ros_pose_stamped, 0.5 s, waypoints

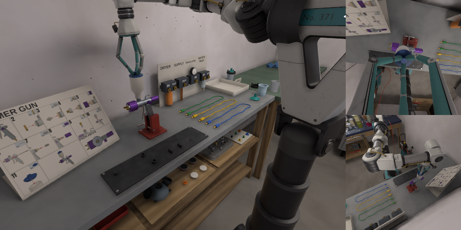R 315 -554 335, -5 1 -100, -99 9 5, 12, tips 0 -11 198, 11 7 199, -11 7 199. Base. Camera 529 217 530, -40 -79 -46, -89 46 -2
pose: {position: {x: 0.3147, y: -0.5537, z: 0.3346}, orientation: {x: 0.674, y: -0.738, z: -0.018, w: 0.014}}
gripper: {position: 0.0117}
thumb: {thumb_x: 0.0000, thumb_y: -0.0108, thumb_z: 0.1983}
index: {index_x: 0.0108, index_y: 0.0070, index_z: 0.1985}
middle: {middle_x: -0.0110, middle_y: 0.0069, middle_z: 0.1990}
base: {forward: 0.0000, left: 0.0000, turn_left: 0.000}

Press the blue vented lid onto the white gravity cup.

pose: {position: {x: 0.3140, y: -0.5542, z: 0.3292}, orientation: {x: 0.674, y: -0.738, z: -0.018, w: 0.015}}
gripper: {position: 0.0000}
thumb: {thumb_x: 0.0000, thumb_y: -0.0002, thumb_z: 0.1958}
index: {index_x: -0.0110, index_y: -0.0028, index_z: 0.1896}
middle: {middle_x: 0.0121, middle_y: -0.0030, middle_z: 0.1889}
base: {forward: 0.0001, left: 0.0001, turn_left: 0.000}
